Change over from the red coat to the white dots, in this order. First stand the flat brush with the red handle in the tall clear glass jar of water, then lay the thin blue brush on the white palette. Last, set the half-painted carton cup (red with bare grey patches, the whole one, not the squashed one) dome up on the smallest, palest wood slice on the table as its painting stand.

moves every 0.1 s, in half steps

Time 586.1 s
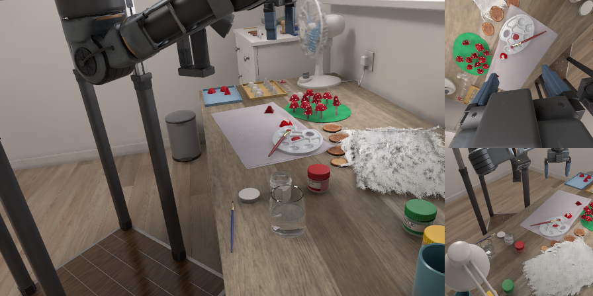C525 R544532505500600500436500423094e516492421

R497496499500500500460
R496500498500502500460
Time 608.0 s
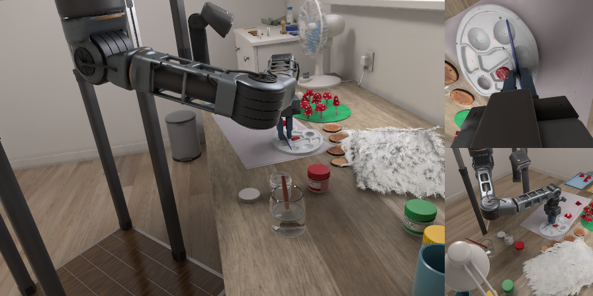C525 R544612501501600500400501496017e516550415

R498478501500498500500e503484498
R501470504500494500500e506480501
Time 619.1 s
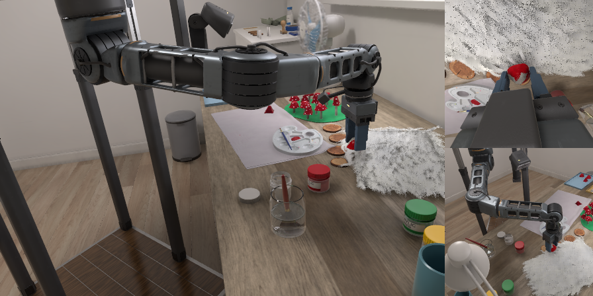C525 R585603457500600499508499400045e513535403

hold
R497496499
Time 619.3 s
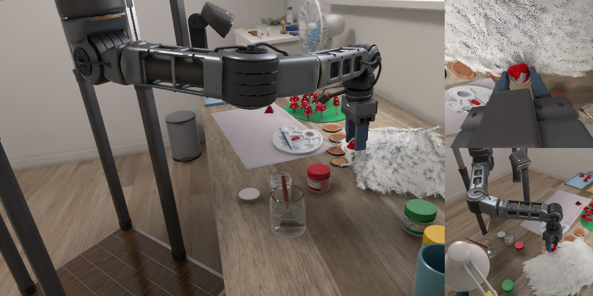C525 R585603457500600499508499400045e513535403

hold
R492496498
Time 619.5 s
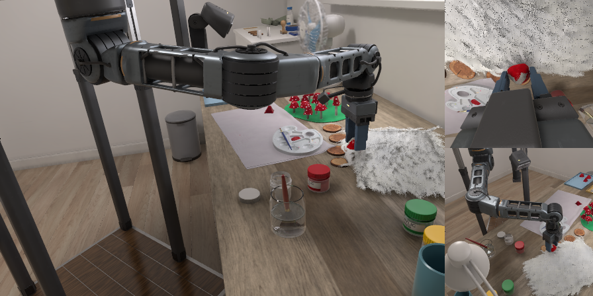C525 R585603457500600499508499400045e513535403

R480498499
R465504495
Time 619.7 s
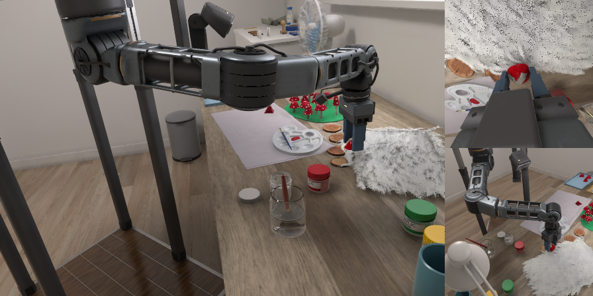C525 R582604457500600499508499400045e512535402

R451512495
R452520493503500501500
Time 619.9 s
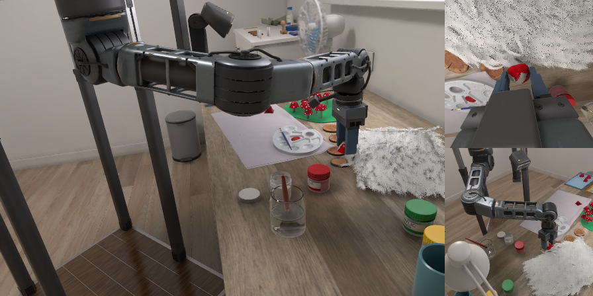C525 R577606456501600500508500400045e509537399

R466526496e481516479
R481528496e492512491
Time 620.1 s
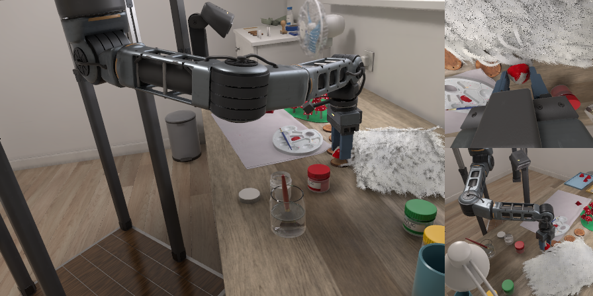C525 R574609456500600501508501400045e507538396

R490524499
R496516501
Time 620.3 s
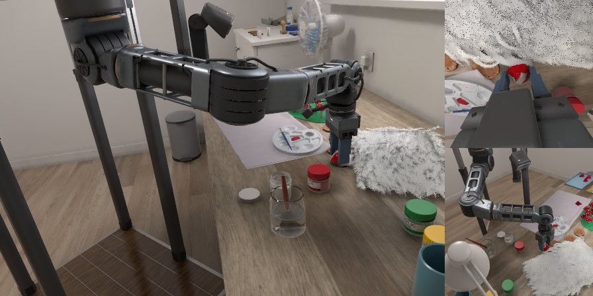C525 R574612456500600501508501400045e507540396

R497508499
R498504501500500500511
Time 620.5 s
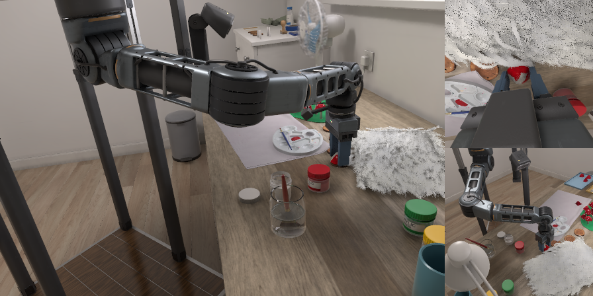C525 R574613456500600501508501400045e507540396

hold
hold
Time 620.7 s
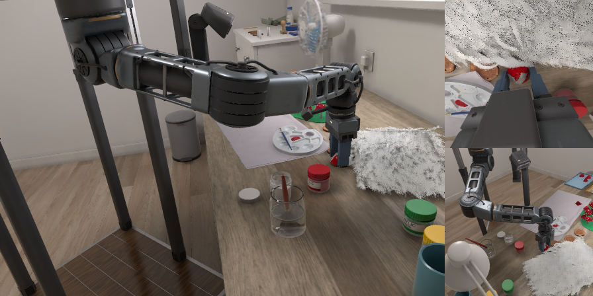C525 R574613456500600501508501400045e507541396

R499496498
hold
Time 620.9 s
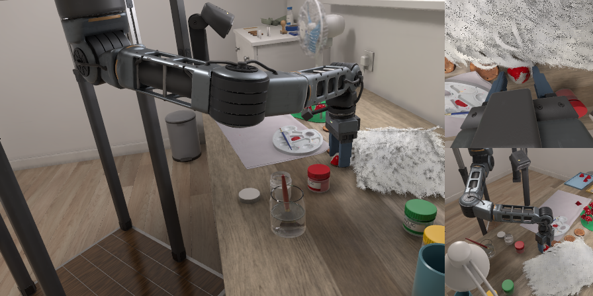C525 R574613456500600501508501400056e507541396

hold
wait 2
R498482501
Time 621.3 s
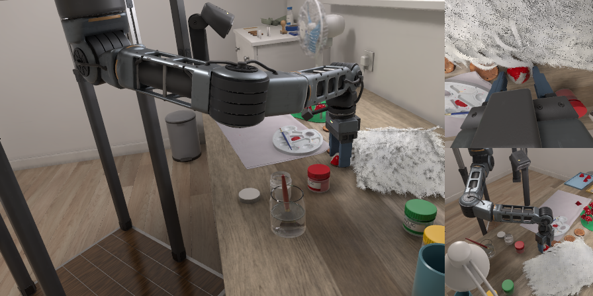C525 R574613456500600501508501400056e507541396

R498466501
R497442499
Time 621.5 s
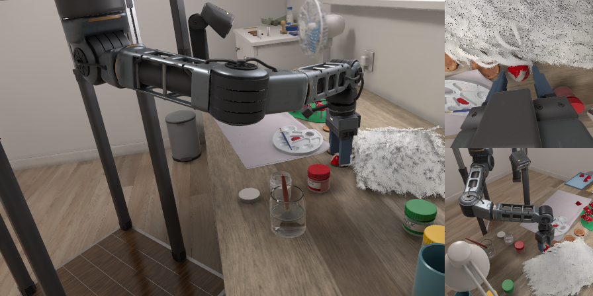C525 R574610456500600501508500400056e507539396

R498422501e501458494
R498410501e502448496
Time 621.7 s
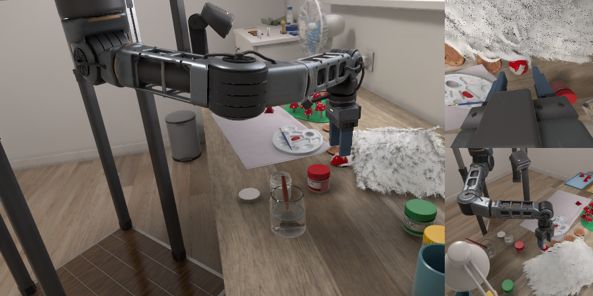C525 R574602456500600501508501400056e507535395

R498414501e504448499
R497434499e502462499
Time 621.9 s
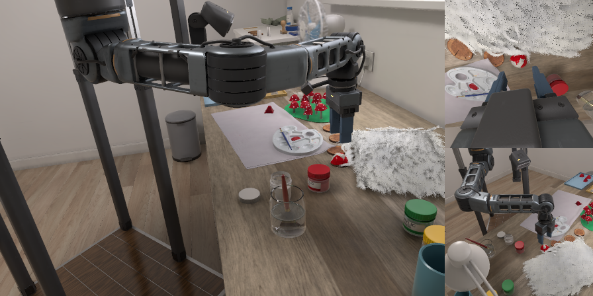C525 R574595456500600501508501400056e507529395

R498456501e503478501
R498476501
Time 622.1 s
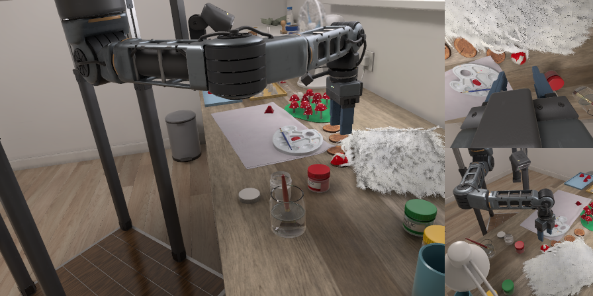C525 R574588456500600501508501400056e507527394

hold
hold
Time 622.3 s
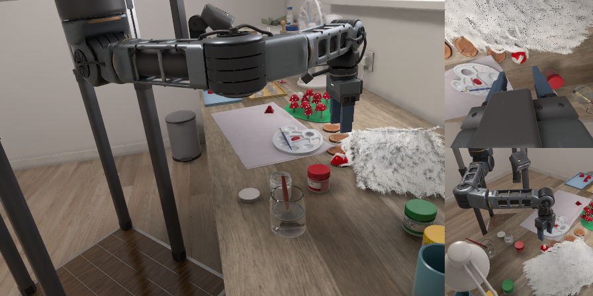C525 R574588456500600501508501400056e507526395

R498496501
hold
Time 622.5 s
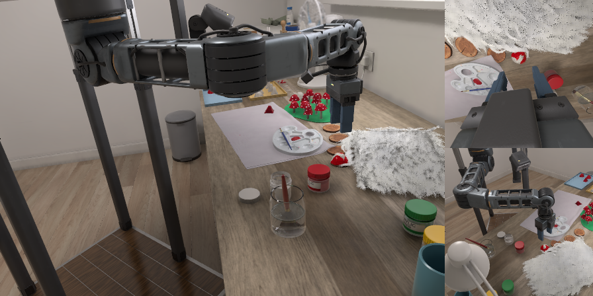C525 R574588456500600501508501400056e507526395

hold
hold
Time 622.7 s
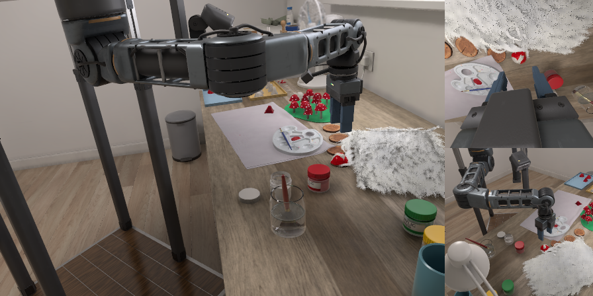C525 R574588456500600501508501400056e507526395

hold
hold
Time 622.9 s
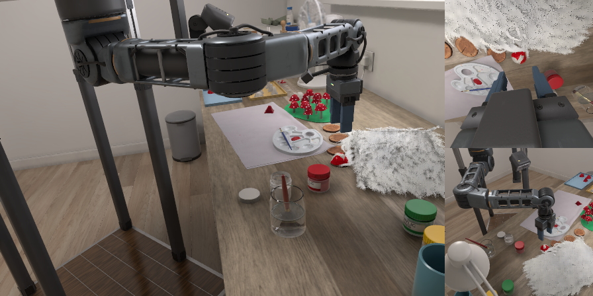C525 R574588456500600501508501400056e507526395

R497496499
done
